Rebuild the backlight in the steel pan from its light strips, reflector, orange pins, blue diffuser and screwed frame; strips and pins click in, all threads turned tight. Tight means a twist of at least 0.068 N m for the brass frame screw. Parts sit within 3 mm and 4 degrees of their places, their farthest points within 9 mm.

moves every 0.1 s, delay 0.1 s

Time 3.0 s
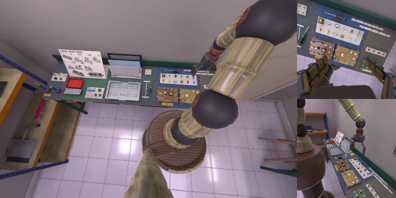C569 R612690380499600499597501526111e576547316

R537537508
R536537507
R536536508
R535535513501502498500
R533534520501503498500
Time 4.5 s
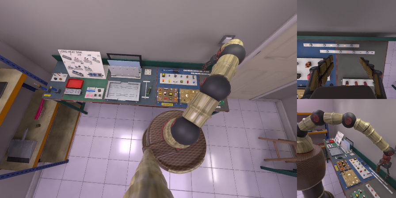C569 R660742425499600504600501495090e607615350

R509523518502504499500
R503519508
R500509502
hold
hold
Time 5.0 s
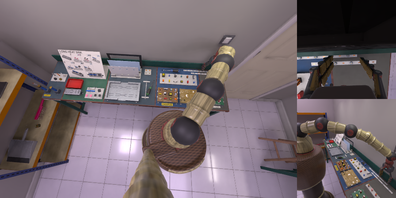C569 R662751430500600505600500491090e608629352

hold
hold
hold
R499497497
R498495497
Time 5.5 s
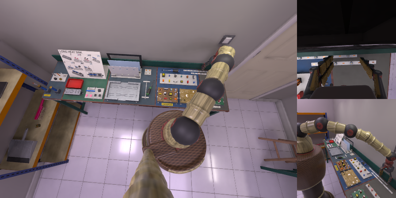C569 R662751430500600505600500491090e608629352

R498495497
hold
hold
hold
R496505493
R492512488
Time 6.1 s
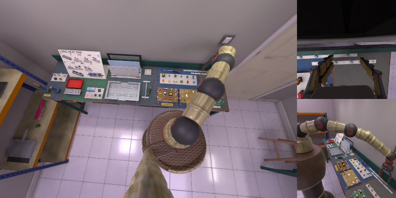C569 R662750430500600505600500491090e608627352

R490516485
R491514487
R494512490
R497509494500501500500
R499508497
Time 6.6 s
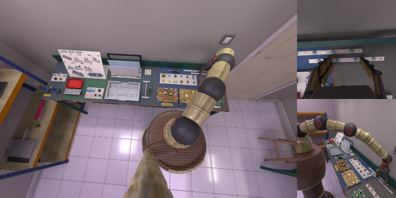C569 R658759424500600505600500491090e608628351

R499506499
R499503499
hold
hold
R498500497500500500497
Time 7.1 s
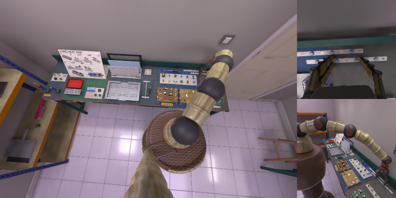C569 R659761425501600506600500490091e608630352

R498497497500500500490
hold
R499497498
hold
hold
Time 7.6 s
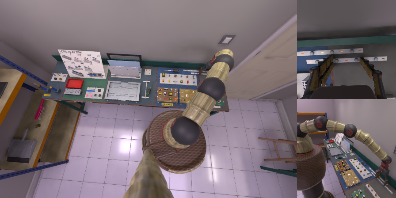C569 R658760424500600505600500490087e608629351

R499498498500500500489
hold
hold
R499499499500500500491
hold
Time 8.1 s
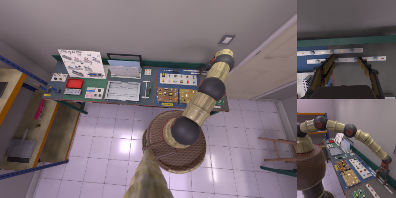C569 R659760424500600505600500490079e608629351

hold
hold
R499497498501500500504
R499487498
R498474498
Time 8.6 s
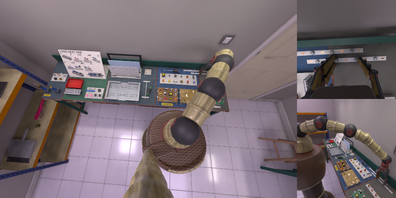C569 R658760424500600506600500490078e608626351

R497459495
R492454487
R485464473
R477482460499500500500
R473495453
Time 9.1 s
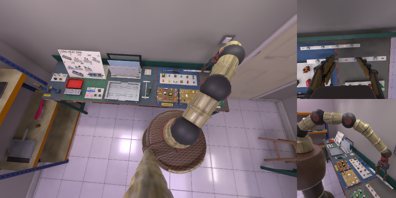C569 R654742416501600506600500490078e605602345

R472497453
R472498452
R472498452
R472498453
R469498456
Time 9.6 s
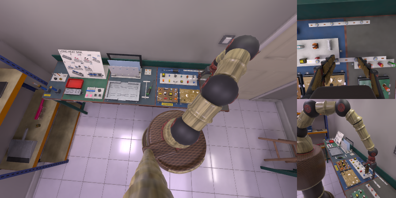C569 R639741392501600506600499491078e600586337

R462498465
R454499476
R448499488
R446499496
R446498499499500501500
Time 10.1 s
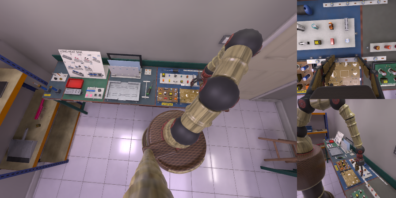C569 R615741379502600506600499490078e588578336

R446498499499499501500
R446498499
R446498499
R446498499
R446498500499500501500
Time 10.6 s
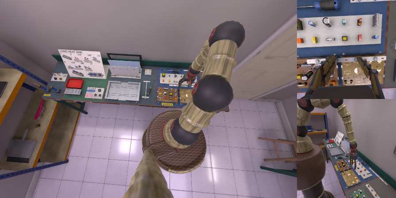C569 R587741380502600505600499491078e571574340

R446498500
R445499500
R445499499
R446498499500499501500
R446498500
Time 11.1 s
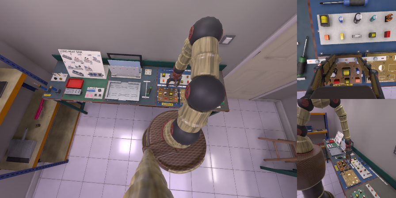C569 R558741380502600504600499491078e551573342

R446498500
R445498500
R445498501
R446498501499500501500
R446498500
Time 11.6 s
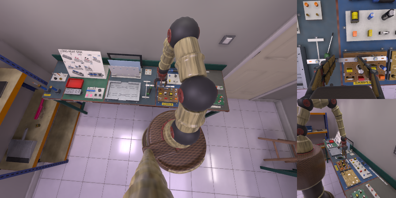C569 R529741381502600503600498492078e532574341

R446498500
R446499500
R447499500499499502500
R447498501
R447498501
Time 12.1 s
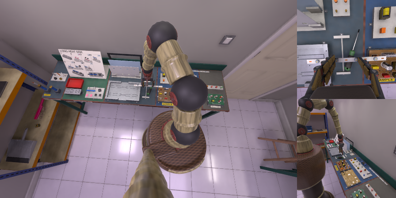C569 R500741381502600502600499493078e514576339

R447498501
R447498500
R446498500
R447498500499500501500
R447498501
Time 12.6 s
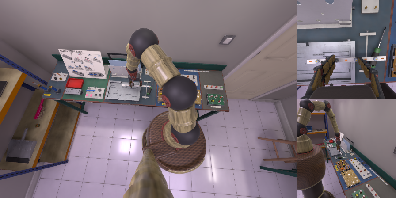C569 R471741381501600502600499493078e498581335

R448498501
R450499500
R458506499500499501500
R468514499
R483519499
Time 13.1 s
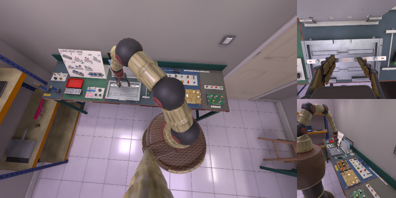C569 R445744382502600501600498494078e485591334

R495518501
R502511500
R503502499500500501500
hold
hold
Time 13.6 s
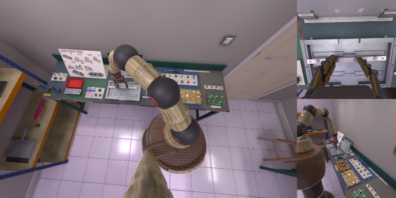C569 R442750382500600501600500493078e483595334

hold
hold
R502498500
R503498500
hold
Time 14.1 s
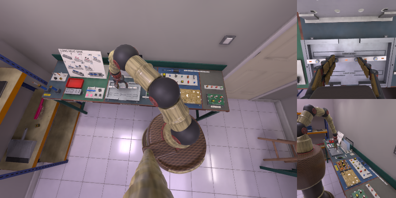C569 R443750382501600501600500494078e484595335

hold
hold
R504500503
R507502507500501500500
R508504508
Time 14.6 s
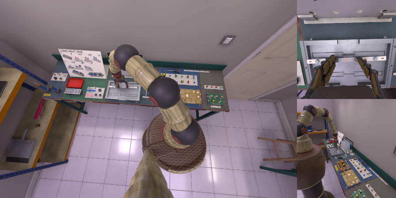C569 R444751384501600500600499493078e484596336

R507505507500501500500
R505508503
R503509499
R501507498
R501504499
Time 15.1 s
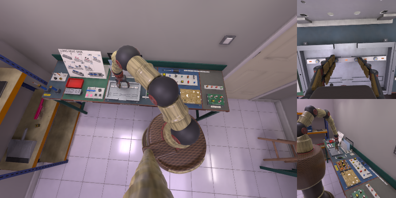C569 R446756386501600500600499492079e484600338

R501501499500501501500
R502500499500502500500
hold
R501501499500500500500
R502505498
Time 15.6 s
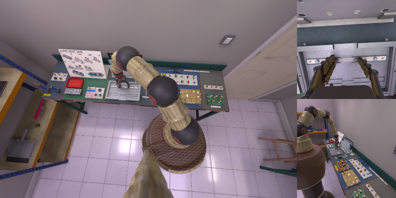C569 R445756386501600501600500491079e484601338

R503509497
R503510497
hold
R503510497
hold
R503509497
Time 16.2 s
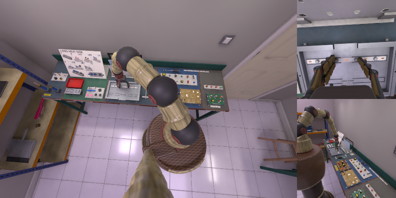C569 R444756387500600501600500491079e483602340

R502505498
R502500499
R502499499
R502500499500499500500
hold
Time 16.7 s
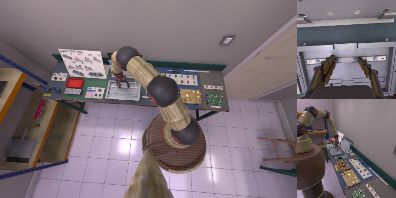C569 R445756386501600500600499491079e484601338

R502502498
R502507498
R503512497
R504518496
R505523495
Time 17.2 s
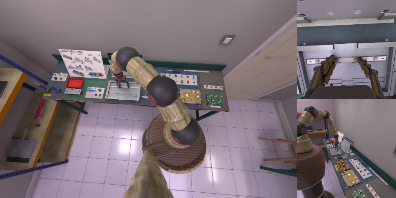C569 R444757388501600501600499492079e482602340

R505524495
hold
hold
R503512497
R502501499
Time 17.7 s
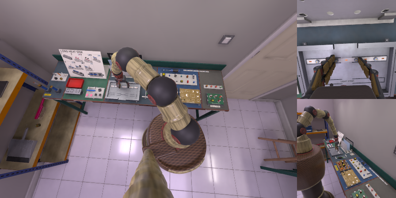C569 R444757388501600501600499492079e482603341

R502499499499501500500
R502500499500502501500
R502500499501502501500
R502502499501501500500
R502506498
